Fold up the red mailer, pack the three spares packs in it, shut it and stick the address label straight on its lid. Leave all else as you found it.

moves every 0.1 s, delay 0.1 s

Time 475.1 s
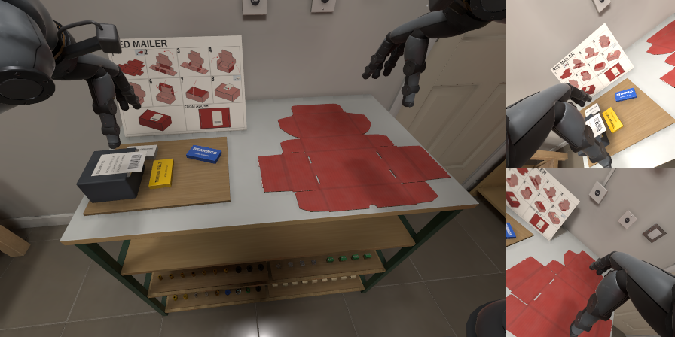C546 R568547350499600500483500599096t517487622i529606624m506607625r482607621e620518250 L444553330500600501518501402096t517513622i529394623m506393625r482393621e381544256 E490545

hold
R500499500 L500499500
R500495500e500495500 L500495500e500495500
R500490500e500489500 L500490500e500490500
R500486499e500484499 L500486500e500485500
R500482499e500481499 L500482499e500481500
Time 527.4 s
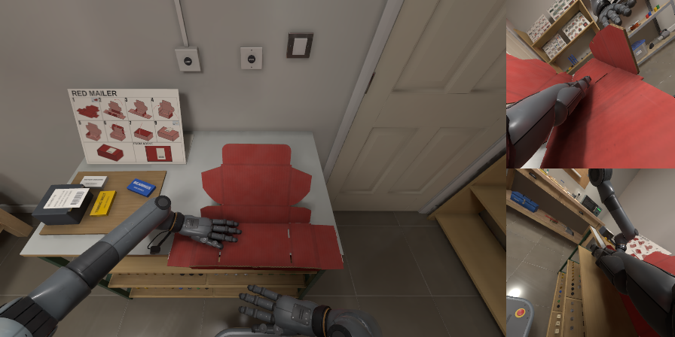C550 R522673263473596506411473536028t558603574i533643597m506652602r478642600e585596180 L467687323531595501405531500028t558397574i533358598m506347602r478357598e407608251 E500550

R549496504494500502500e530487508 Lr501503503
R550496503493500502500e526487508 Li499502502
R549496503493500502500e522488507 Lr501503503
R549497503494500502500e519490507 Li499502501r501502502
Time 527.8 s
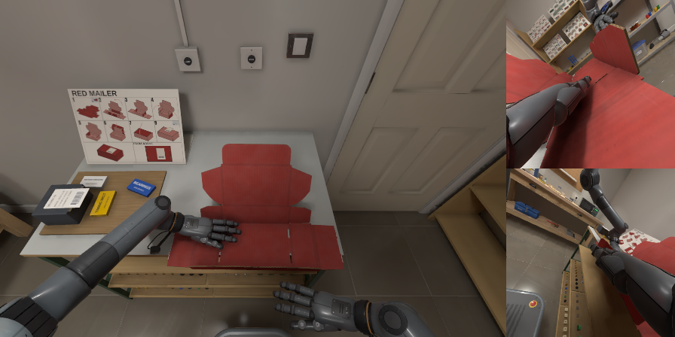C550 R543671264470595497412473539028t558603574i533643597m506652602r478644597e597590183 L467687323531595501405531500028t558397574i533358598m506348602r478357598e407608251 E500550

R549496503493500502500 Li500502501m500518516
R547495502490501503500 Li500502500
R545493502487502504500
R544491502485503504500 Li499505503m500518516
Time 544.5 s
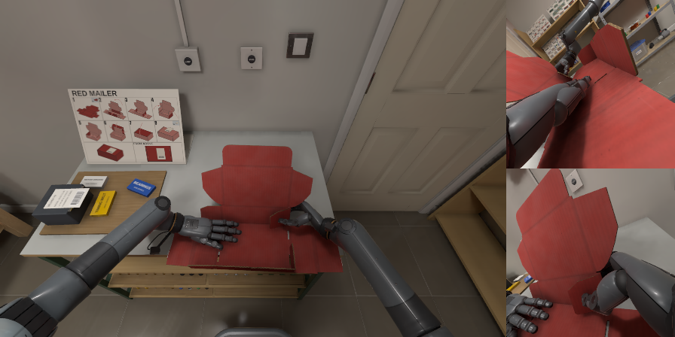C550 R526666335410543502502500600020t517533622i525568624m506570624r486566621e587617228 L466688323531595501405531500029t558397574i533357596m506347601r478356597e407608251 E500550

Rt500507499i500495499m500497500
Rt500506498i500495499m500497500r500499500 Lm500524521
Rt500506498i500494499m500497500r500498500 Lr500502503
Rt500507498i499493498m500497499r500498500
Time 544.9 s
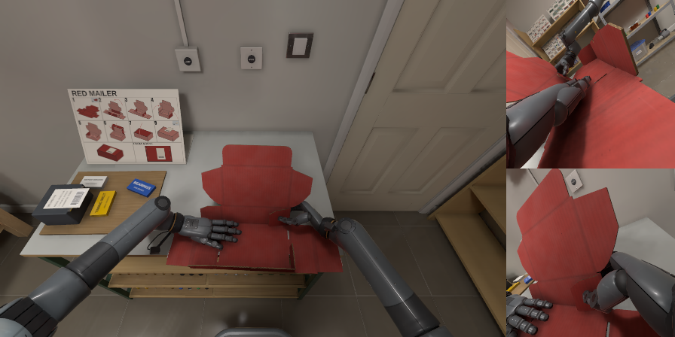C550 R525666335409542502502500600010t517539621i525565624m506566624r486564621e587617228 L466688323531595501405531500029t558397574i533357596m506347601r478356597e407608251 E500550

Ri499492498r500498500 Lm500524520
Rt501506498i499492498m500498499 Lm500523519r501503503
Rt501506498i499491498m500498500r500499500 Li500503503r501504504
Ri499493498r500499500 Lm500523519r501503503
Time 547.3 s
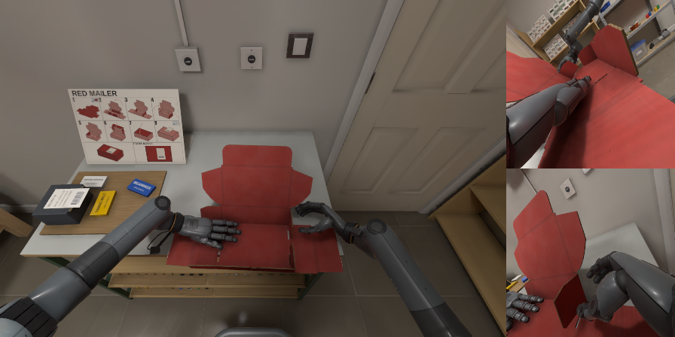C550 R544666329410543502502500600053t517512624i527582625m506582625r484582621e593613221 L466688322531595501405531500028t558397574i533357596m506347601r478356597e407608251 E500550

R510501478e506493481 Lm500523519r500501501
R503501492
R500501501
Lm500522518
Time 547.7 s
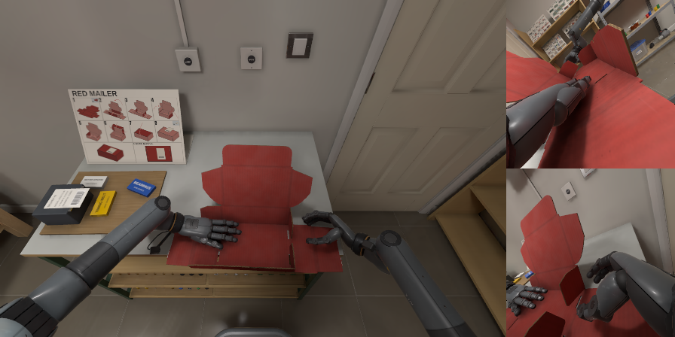C550 R547666323410543502502500600054t517512624i527582625m506582625r484582621e594612216 L466688323531595501405531500028t558397574i533357596m506347601r478356597e407608251 E500550

R500500501
R502492495499500493500
R504483487499501486500
R504478483499501483500
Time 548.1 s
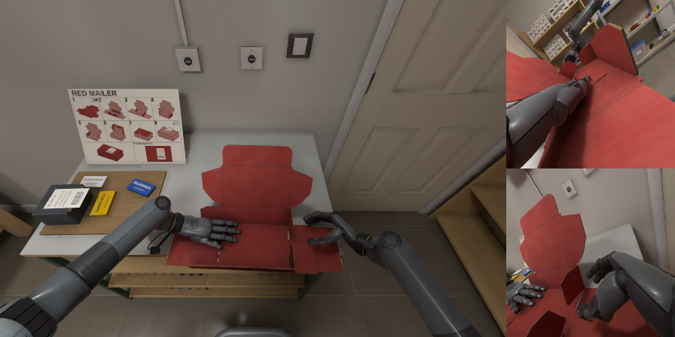C550 R548663320415552502503501600054t517512624i527582625m506582625r484582621e599607212 L466688322531595501405531500028t558397574i533357596m506347601r478356597e407608251 E500550

R502476483499501482500e514480475
R500479487501499484500
R499484491504496486500 Lm500523519
R496490496506491489500
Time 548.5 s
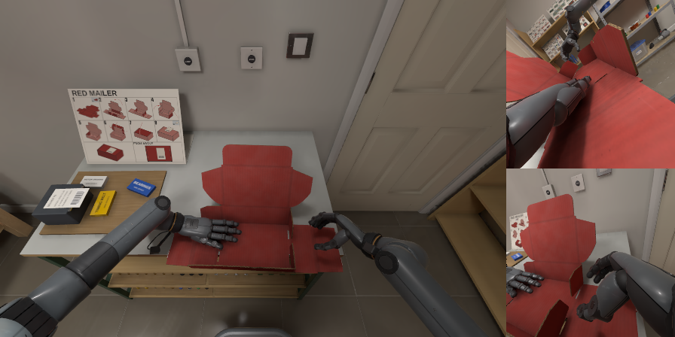C550 R549654313430571502501498600054t517512624i527582625m506582625r484582621e603600203 L467688323531595501405531500028t558397574i533357596m506347601r478356597e407608251 E500550

R493496499507488492500 Li499503504
R492497501508486493500
R493497501508486493500
R492497501509486493500
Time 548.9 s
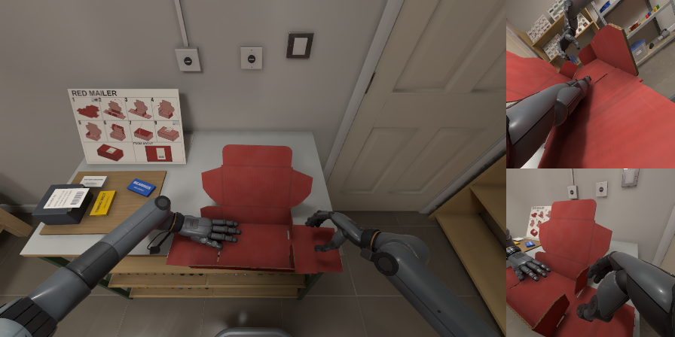C550 R546652312439579498481487597054t517512624i527582625m506582625r484582621e609597207 L466687323531595501405531500028t558397574i533357596m506347601r478356597e407608251 E500550

R491497500509486493500 Li499502503r501502502
R492496500508485493500
R492497500508486493500 Li499503503
R492497500508486493500 Li499506506
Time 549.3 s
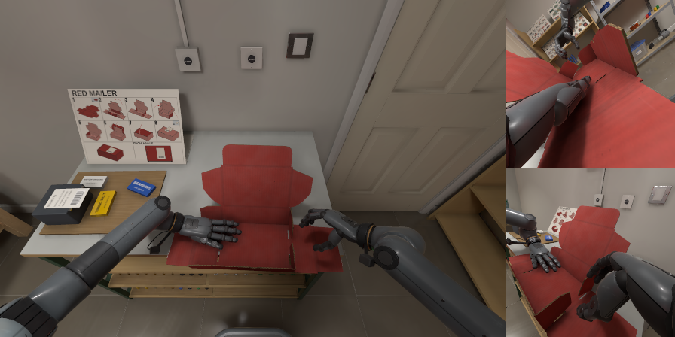C550 R542650311450586498456477587054t517512624i527582625m506582625r484582621e614593213 L466687323531595501405531500028t558397574i533357597m506347601r478356597e407608251 E500550

R492497500508486493500 Li499505505
R492497500508486493500 Li499502502
R492497500508486493500
R492497500509486493500
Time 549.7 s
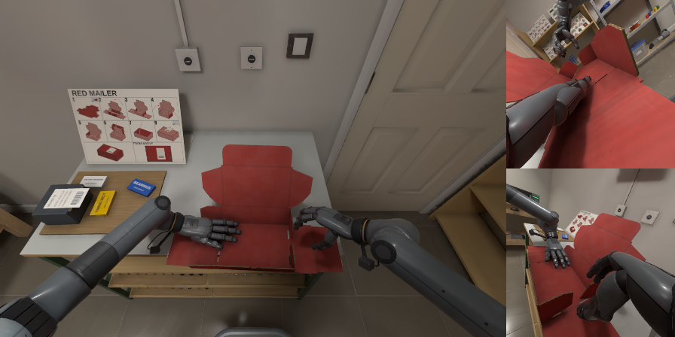C550 R540649311459591499438473574054t517512624i527582625m506582625r484582621e617591219 L467687323531595501405531500028t558397574i533357596m506347601r478356597e407608251 E500550

R492497500508486493500
R492497499508486493500
R492497500508486493500
R491497500509486493500
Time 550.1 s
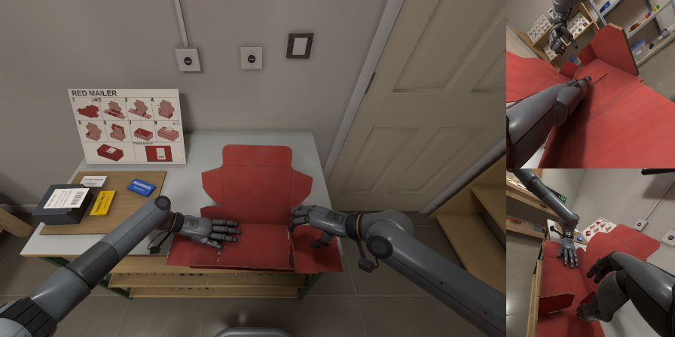C550 R537648310469595504421472555054t517512624i527582625m506582625r484582621e619589225 L467687323531595501405531500028t558397574i533357596m506347601r478356597e407608251 E500550

R491497500508486493500
R486499501506486493500
R479501502503486492500 Lm499522519
R471502504500485491500
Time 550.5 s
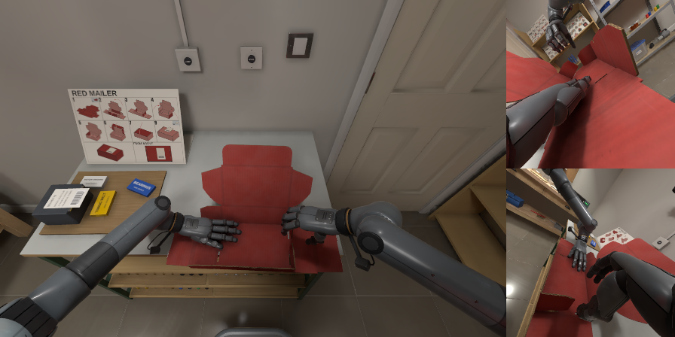C550 R530647310479597507409477534054t517512624i527582625m506582625r484582621e619590233 L466687323531595501405531500028t558397574i533357596m506347601r478356597e407608251 E500550

R465504506498485490500 Li499503503
R463504507497485490500 Lr501501502
R463506506497486491500
R470518505498490493500
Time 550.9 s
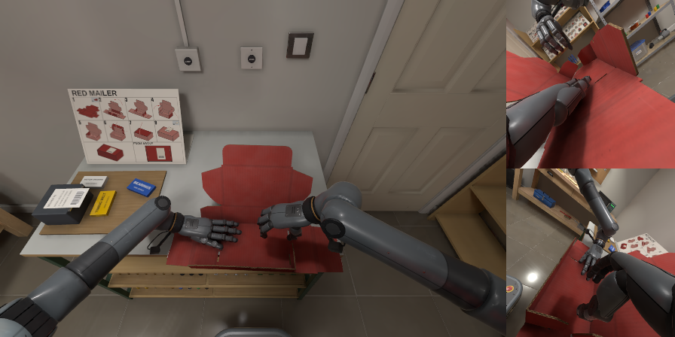C550 R515649311493600501401493513054t517512624i527582625m506582625r484582621e610598252 L466688322531595501405531500029t558397574i533357596m506347601r478355597e407608251 E500550

R479534503499495495500 Li499503504r501500500
R484545502500498496500 Li499504504
R487547502500500497500 Li499504504
R492537501 Lm499523520
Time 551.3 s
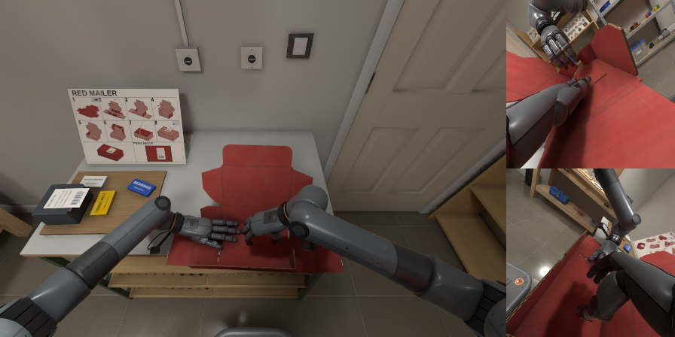C550 R508666312500600499400500508054t517512624i527582625m506582625r484582621e600604258 L466688323531595501405531500029t558397574i533357596m506347601r478355596e407608251 E500550

R497523501 Li499504505r501501501
R501516501 Li499503504
R501515501500500500500 Li499504505m499524520r501502501
R500510501 Lr501502502
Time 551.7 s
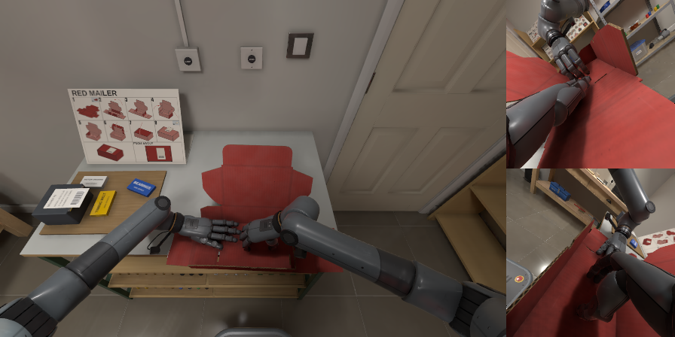C550 R507673312500600500400500508054t517511623i527581625m506581624r484582621e597606258 L466688323531595501405531500029t558397574i533357596m506347601r478355596e407608251 E500550

hold
Rm500502500 Lr501503503
Rt500502500i500502500 Lr501502502
Rm500503500 L497512498r501502502
Rm500503501 L498504499498502509500r501503503
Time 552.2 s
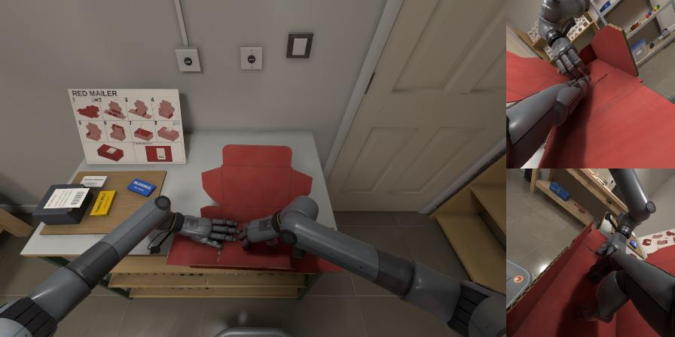C550 R506673313500600500400500508054t517510623i527581624m506581624r484582621e597607258 L466687323531595501405531500028t558397574i533358597m506347602r478357597e407608251 E500550

Ri500503500 L499494500498503509500
Rt500503501i500503501 L500487501498504508500r500499500
L498483501499504506500i500498498m499519515
L485477498497501506500i500497496r500497498
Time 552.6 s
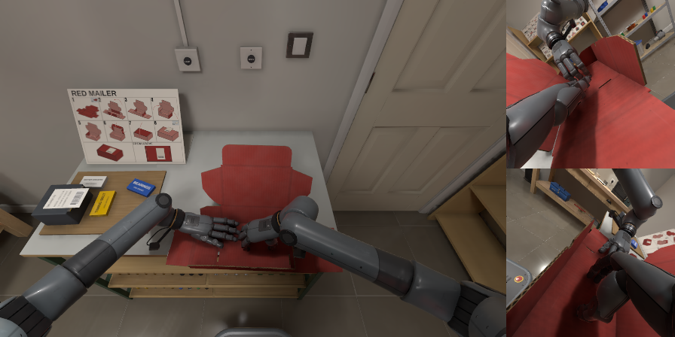C550 R506673312500600500400500508054t517511624i527581625m506582624r484582621e597606257 L466681323526597499404526503018t558397574i533360600m506364617r478357599e404606251 E500550

L471471494495498507500m499508505
L464469492494496506500i500498498m500487491
Ri500503500 L462471491494496505500m500481485r500499498
Rt499503500i500504500 L459478490493495502500m500483485
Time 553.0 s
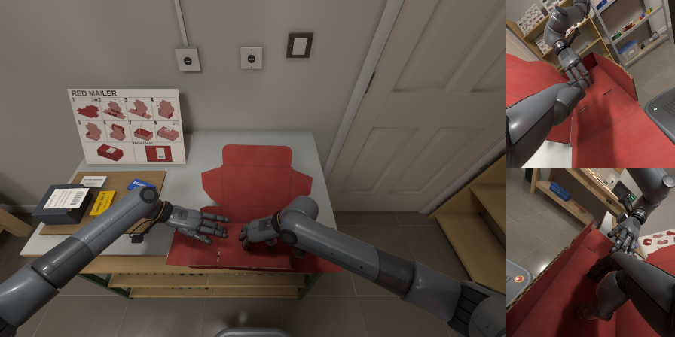C550 R506673312500600500400500508054t517511624i527581625m506582624r484582621e597606258 L452668319518598493402518497023t558397574i533357596m506358613r478356597e393597246 E500550

Rm500503501 L455485488492495499500m500491491
Rt499503499 L453488486492494498500m500493493r500499498e483480485
Re497504495 L454489485492493498500r500498497e484480485
L461492477491493496500
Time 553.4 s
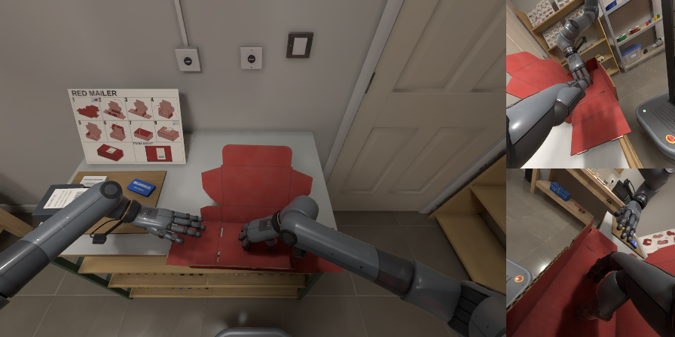C550 R506673312500600500400500508054t517511624i527581625m506582624r484582621e597607257 L435662313520597485403519487028t558397574i533357596m506348602r478358600e385589238 E500550

Rt499504500i500504500 L470496467489492495500r500497497
L479500460489491495500
L487502457490491496500r500497497
Ri500504500 L498504455492491497500r500498497
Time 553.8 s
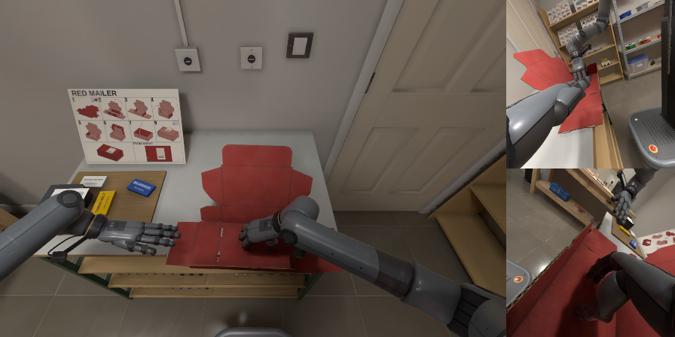C550 R507673312500600500400500508055t517511623i527582625m506582624r484582621e597607257 L424660297530592475407522472029t558397574i533357596m506347601r478356597e381582225 E500550

L507506454494491498500e497482464
Rt499505500 L511507454495492498500e499481465
Rm500503502 L511507456496492498500r500499498e502484468
L507505472497495499500r500499498e502489479
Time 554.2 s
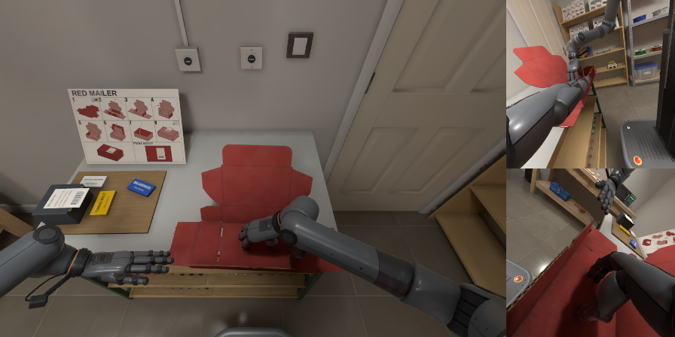C550 R506673312500600500400500508056t517511623i527583625m506582624r484582621e596607257 L427662276536589472412523458029t558397574i533357596m506347601r478357599e381574209 E500550

Ri500502500 L503502491r500498497e500495494
L500501502r500498497
Ri500498500
Rt499506500i500497500
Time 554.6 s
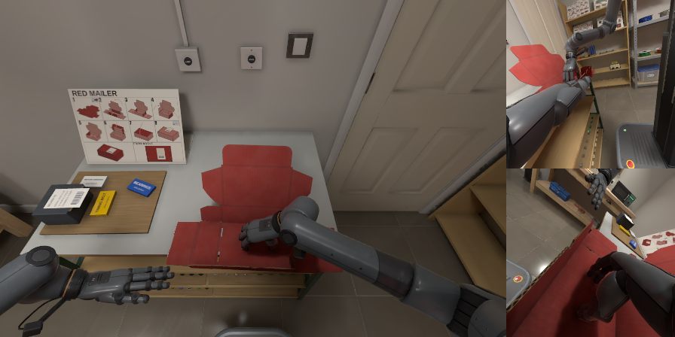C550 R506673312500600500400500508057t517510623i527585625m506582625r484582621e597607256 L428663271537588471413522455029t558397574i533357596m506347601r478358600e381573208 E500550

hold
Ri500498500 Lt502501500i500501501m500499498r500499498
Rt499507500 Lt516514508i499508509m500502502r500499499
Lt522541526i498518517m500516513r501509508
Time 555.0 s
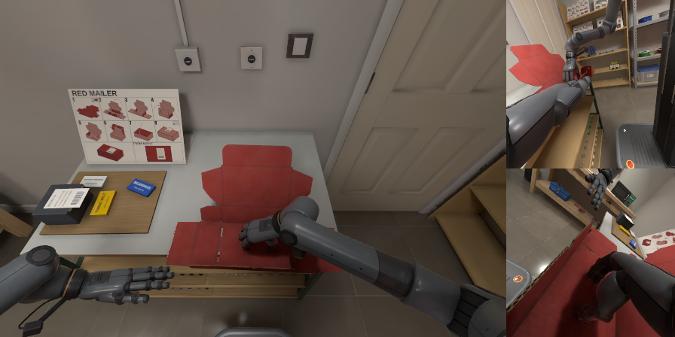C550 R506673312500600500400500508055t517510623i527582625m506582625r484582621e597607256 L428663271537588471413522456029t560398574i533358597m506347601r479359602e381573208 E500550

Lt505570542i497526521m500528519r502517513
Lt466587542i497525516m500538518r503529516
Rt498507500 Lt443576524m500525510r502522510
Lt451548506i499510504m500516504
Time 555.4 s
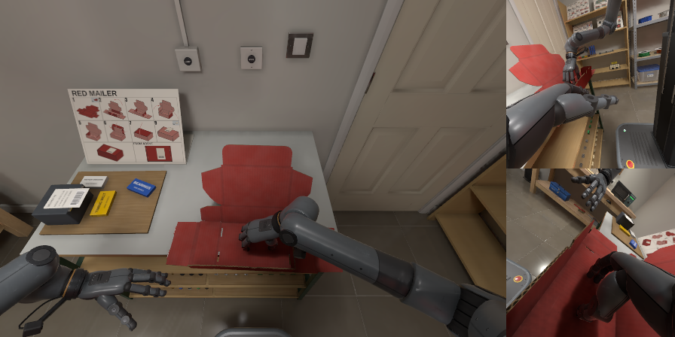C550 R506673312500600500400500508055t517511624i527582625m506582625r484582621e597607256 L428663271537588471413522456077t557478622i530388621m506382622r481384620e381573208 E500550

Rm500504501 Lt476524497m500508501r500505501
Rt498508500 Lt489509497r500502500
Le503505496
Le508512490
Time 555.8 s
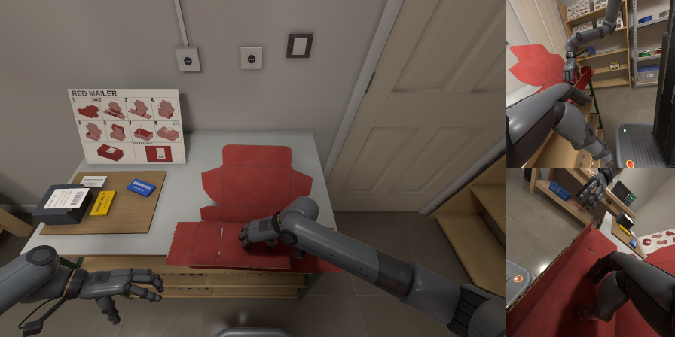C550 R506673312500600500400500508055t517511624i527582625m506582624r484582621e597607256 L428663271537588471413522456096t519513622i529398625m506393624r482393621e382574207 E500550

Ri500499500 Le513518486
Le516521485
Le516521487
Rm500503502
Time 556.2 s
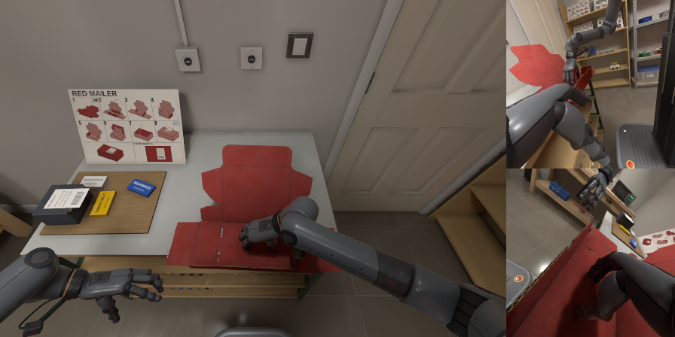C550 R506673312500600500400500508055t517511624i527582625m506582624r484582621e596607257 L428663271538588471413522455096t517513622i529398625m506393624r482393621e388583201 E500550

hold
Rt499508499i500498500
Ri500499500
Rt499507499
Lt499497501i500498499m500503500r500503500
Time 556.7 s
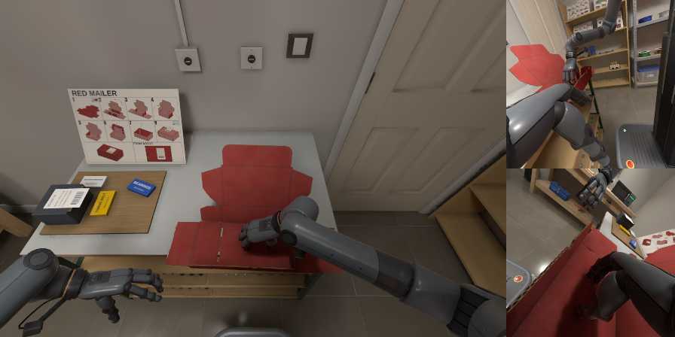C550 R506673312500600500400500508052t516513623i527581625m506582625r484582621e597607256 L428663271537588471413522456096t517513622i529398625m506393624r482393621e388583201 E500550

Ri500501500 L504500503498496497500
Rt500505500 L510500504496491495500t500496502i500499500r500501500
Rt500504500m500504501 L512500504495489494500r500503500
L513500504495489493500t500492502i500502500m500503500r501506500
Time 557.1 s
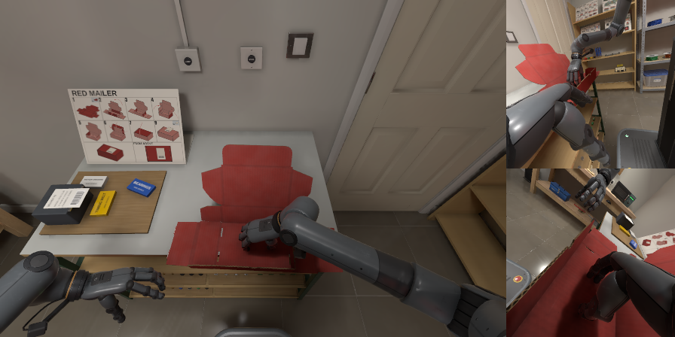C550 R506673312499600500400499508052t516514623i527582625m506582625r484582621e597607256 L432662272546584472420525446096t517509623i529398625m506396624r482396621e390585199 E500550

Rt501503500m500505501 L513500504495488493500t500496501i500503500m500505501r500503500
L513500504494488494500t500495502i500502501m500503501r500505500
Rt501502500 L514500504495489494500t500504499i500498499m500501500r500501500
L514500504495489494500t500499499i500503499m500504499r500505500
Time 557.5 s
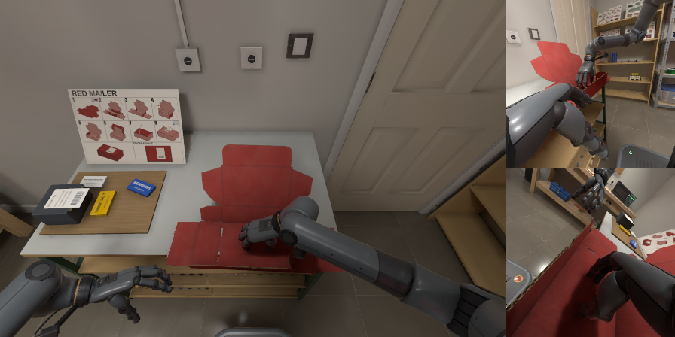C550 R506673312500600500400500508052t516514623i527582625m506582624r484582621e597607257 L438662273558577475433528431087t517504625i528401625m506400625r483402621e394587196 E500550

Rt501501501m500505502 L513500504495489493500t500499499i500503499r500505500
L513501504495489493500t500495500i500504500m500505500
Rt502500501 L513501504495488494500t500496500i499506500m500506501r500505500
L513500504495488494500t500496500m500506500r500505500
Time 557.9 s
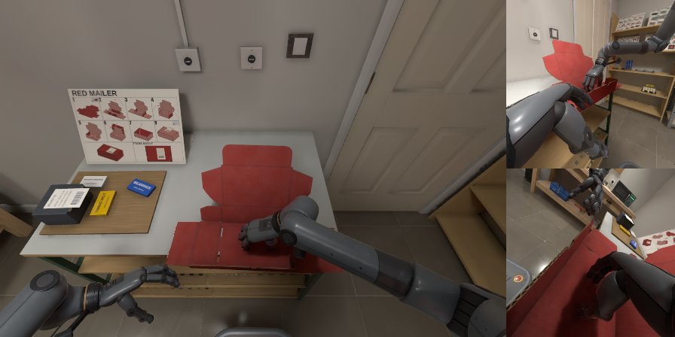C550 R506673312500600500400500508052t516513624i527582625m506582625r484582621e597607257 L445662274570569480449528418079t517501624i528406625m506406625r483407621e398589192 E500550

Rt502500500 L514500503495489494500t500496500i500505500m500505500r500505500
Rt502499500 L514500504495489494500t500495500i500505500m500505500r500505500
L514500504495489494500i499505500m500505500r500505500
L514500503495489493500t500495500i500505500m500505500r500505500
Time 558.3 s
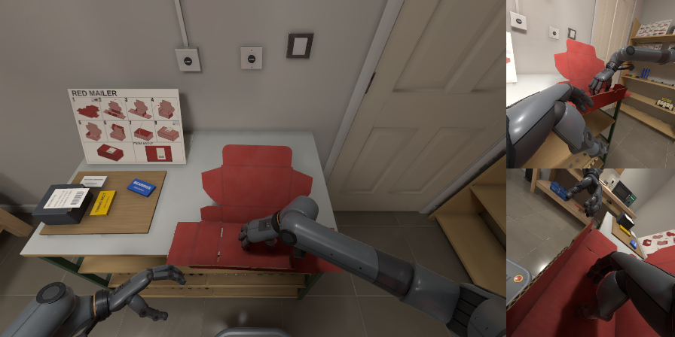C550 R506673312500600500400500507052t517513624i527582625m506581625r484582621e596607257 L451661275578561488466525409066t517495624i527413625m506413625r484414621e403590188 E500550

R503510500t502499500 L514501503495489493500i500505500m500505500r500505500
Rt502498500m500506501 L514503505496490494500t499495500i500505500m500505500r500505500
Rm500507501 L514513510503497496500i500505500m500505500
L514524516511505498500t500496500m500504500r500502500
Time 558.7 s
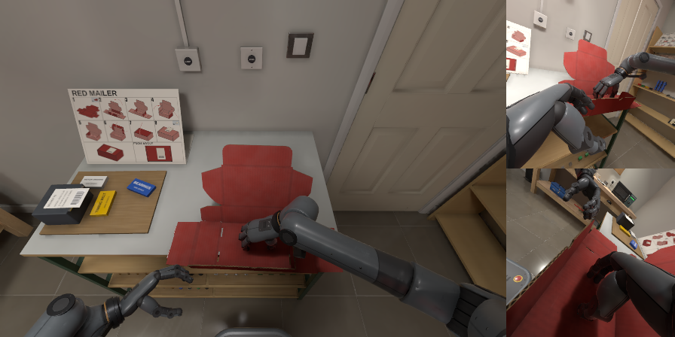C550 R506673313500600500400500507053t517513623i527583625m506582624r484582621e596607257 L457663278584553496479525405055t517490624i527419625m506419625r484420621e408595186 E500550

Ri500499500 L510520514510506499500t500496500r500501500
Rt502497501 L504508507t500496500
Rt501497501 L501502502t500497500i500503500m500501500
L500501501500500501500t501492499i500505499m500503499
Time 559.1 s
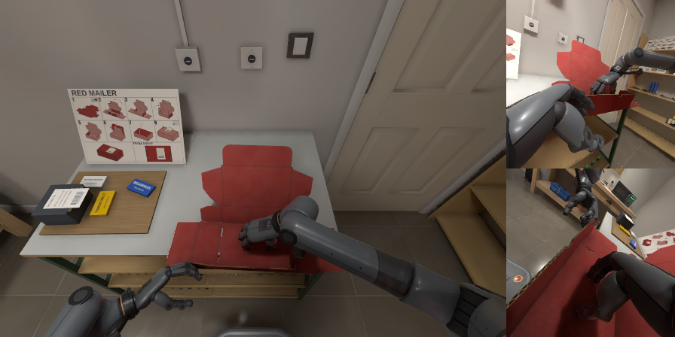C550 R506673312500600500400500507053t518513624i527582625m506583624r484582621e597607257 L460668281585553496475534409048t517486624i526422625m506421625r484421621e412601191 E500550

Rt501496500 Lt500499500i500499500m500499500
L501500507m500499500
Rt500496500m500505502 L503500516
Rt500496500 L504501522i500499500m500499500
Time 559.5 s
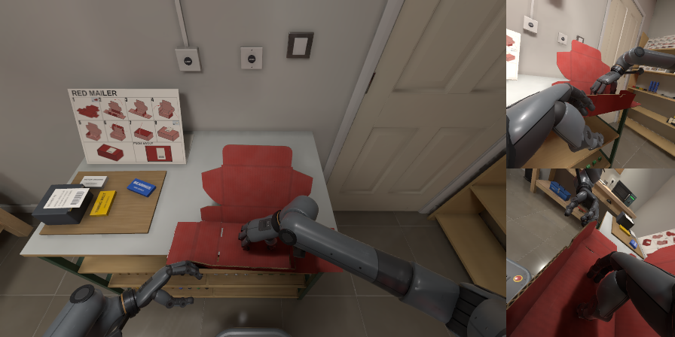C550 R506673313500600500400500508053t517513623i527582625m506583624r484582621e596607257 L461668284584553496474534409047t517485624i526421625m506421624r485421621e411602193 E500550

Rt500495500 L504501524
L506500523499499500500
L509500520497498500500e495504512
L511500516496498500500m500498501
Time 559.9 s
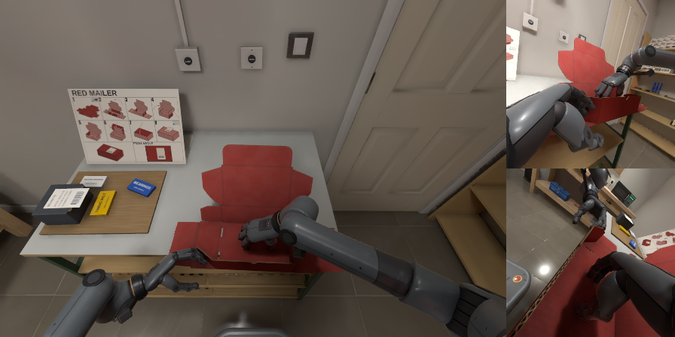C550 R506673313499600500400499508053t517512623i527582625m506582625r484582621e597607256 L464668293585553496476532408047t517485624i526421625m506422624r485421621e410605199 E500550

L511499515496498501500
L515498514493496501500
L521496513489493501500
L525495510485491501500t500498500i500499501m500501500r500503500
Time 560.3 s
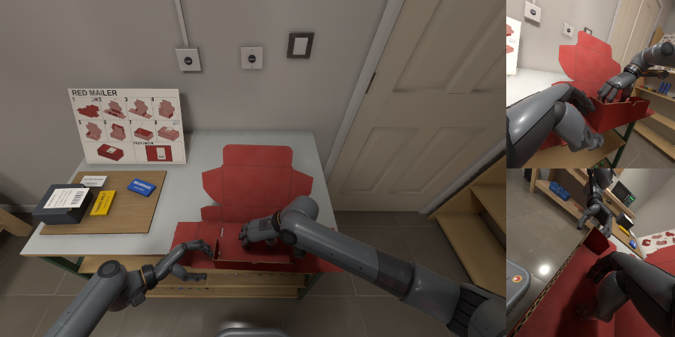C550 R506673312499600501400499508054t517512623i527581625m506582625r484582621e597607256 L470667299585553496481522404047t517485624i526423624m506420625r485421621e408605202 E500550

Rt499495501i500501500 L527496506484490501500t500494499i500504500m500503499
L523496502487491501500t501486498i499509499m500505499r500504500
L515496499493495500500t502477495i499514497m500508498r500503500
L509497499497497500500t502478495i499512498r501506500e497497501
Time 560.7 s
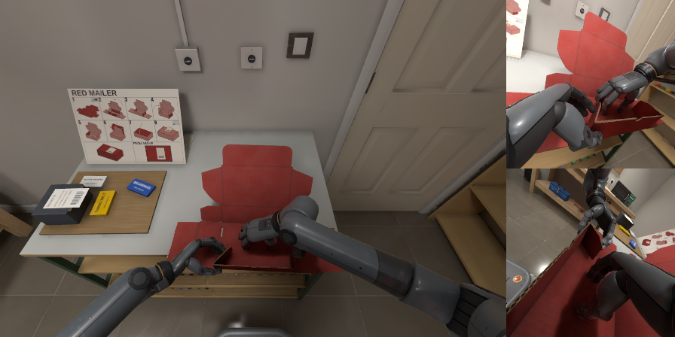C550 R506673313500600500400500508053t517512624i527582625m506582625r484582621e597607257 L479665300585553496492504400030t517475622i526431624m506426624r485425621e401601206 E500550

L507499500498498500500t502480495i499512498m500508499r501506500
Rt499494500m500506501 L507499501498498500500t502484495i499510498m500507499r501508500
L508499501497498500500t503485496i499508498m500506500r501506500
L507499501t503486496i500506499m500505500r501506500
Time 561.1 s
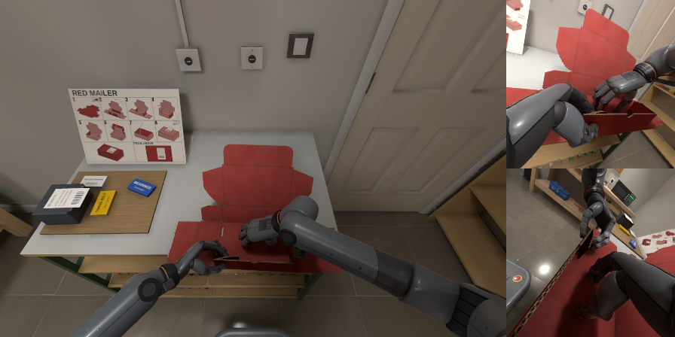C550 R507673313500600501400500508054t517512624i527582625m506582625r484582621e597607257 L481665298585553496495499400008t516463620i525443622m506435623r486434621e403602204 E500550

L506500500t503490498i500503500r500505500
Rt499494499 L506500499t503490497i500505499m500503499r500505500
Rt500500499i500498500m500501500 L506500498t502493498m500502500r500504500
Rt501506500i500496500m500499500 L506500498t502490497i499508498m500502500
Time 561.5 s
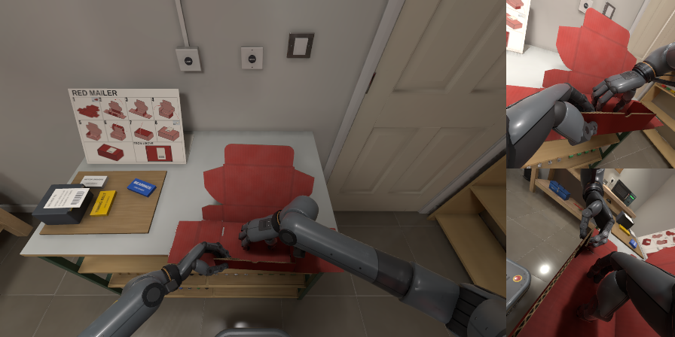C550 R507673313500600500400500508055t516510623i527582624m506581624r484582621e597607256 L482665297585553496496500400005t516462620i525441623m506438622r486440621e404602203 E500550

Rt501508500m500498500 L507500497
Rt501507500i500497500m500499500 L506500497m500502500r500502500
Rt501506500i500499500 Lt503491498
Rt501505500m500501500 L505501500t503493499i500505499r500502500
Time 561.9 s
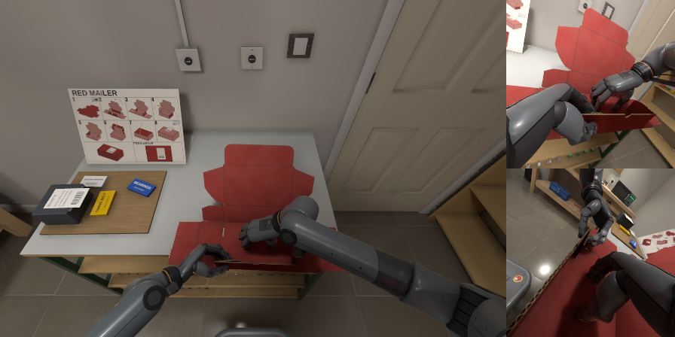C550 R507673313500600500400500508055t516509623i527581624m506580624r484582621e597607257 L483665297585553497496500400004t515462621i525442623m506440623r486442621e405602202 E500550

Rt501504500 Lt503495499i500504499
Ri500500501 Lt502498500i500502500m500499501
Rt501503500 Lt502500500i500501500m500498501r500502499
Lt501502500i500500501m500497501
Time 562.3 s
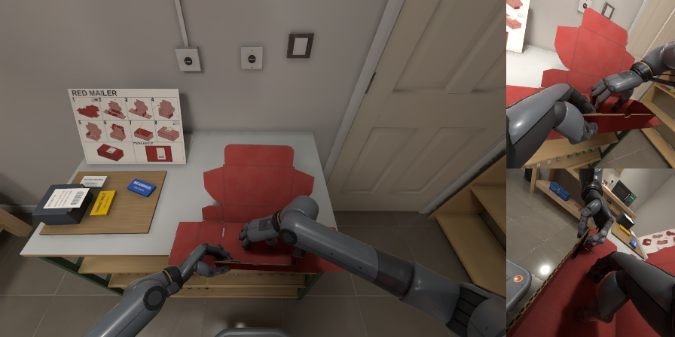C550 R506673312500600500400500508055t516509623i527581625m506581624r484582621e597607257 L483665296585553496496500400007t516464622i525442624m506440623r486442621e405602202 E500550

Ri500501500 Lt501502501r500501500
Rt501502500 L500501501t500500501m500499500
L498501502t500498500m500502500r500499500
L496501504t500499499i500499499m500501499r500499500
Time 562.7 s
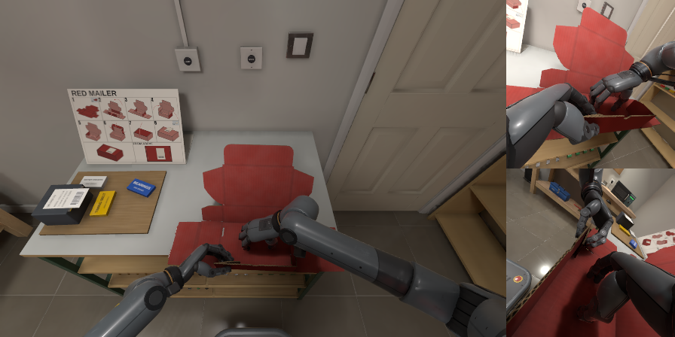C550 R506673313500600500400500508055t516510623i527581625m506581624r484582621e597607257 L483665297585553496496500400010t517466623i525441625m506438624r486442621e404603202 E500550

L496501505t500500499i500498499m500499500r500498500
L496501505t500497499i500500499m500501500r500501500
L495501506t500497499m500499500r500499500
L493500506t500503499i501494500m500494500r499493500
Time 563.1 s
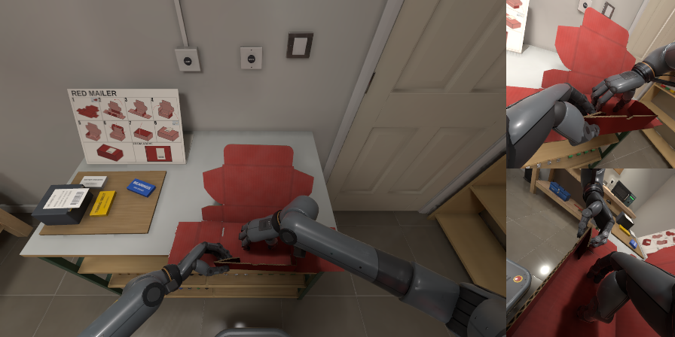C550 R506673313500600500400500508055t516510623i527581625m506581624r484582621e596607257 L482665298585553496495500400012t517468623i525440624m506439624r486442621e403602204 E500550

L489500505t500511500i501487501m500488501r499489500
L486501504t500506500i501491501m500495501
L486501503t500511500i501491500m500493500r499490500
L477501502t500506500i500497500m500496500r499494500
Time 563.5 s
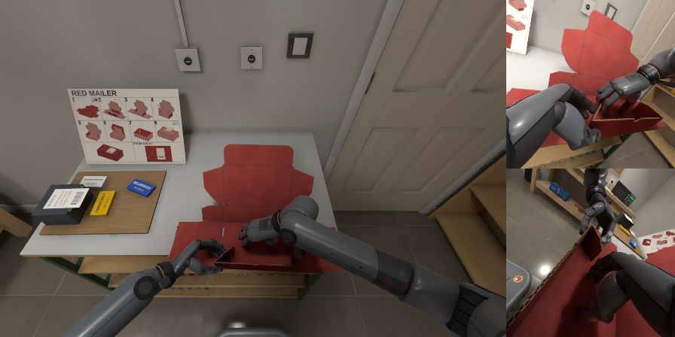C550 R506673312500600500400500508055t516510623i527581624m506581624r484582621e597607257 L476665300585553496496500400032t516477623i526428625m506430624r485430621e399600206 E500550

L462501502499500500500t500509500i501494500m500491500r499491500
L464500502t500505500m500495500
L481500501
Lt500501501m500499500r500499500
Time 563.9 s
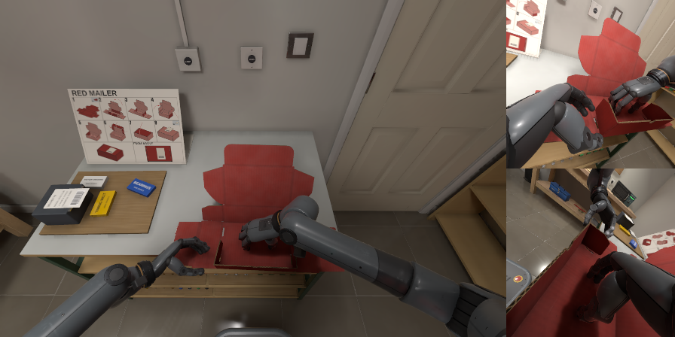C550 R507673313500600500400500508055t516509623i527581624m506581624r484582621e597607257 L464665300585553496496499400046t516485623i526422625m506422624r485421621e396596205 E500550

hold
L501500501500500500500
L495499505501501500500
L482497515505503500500
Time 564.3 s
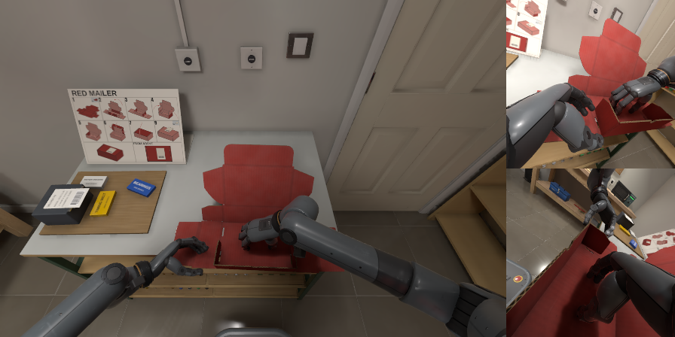C550 R506673313500600500400500508055t516510623i527581624m506581624r484582621e596607257 L463665300585553496495500400047t516485624i526422625m506422624r485421621e396596205 E500550

L471495523508505499500t500502500i500497500m500497500r500497500
L469493527508505499500
L475494530508505500500r500498500
L488497536507505502500
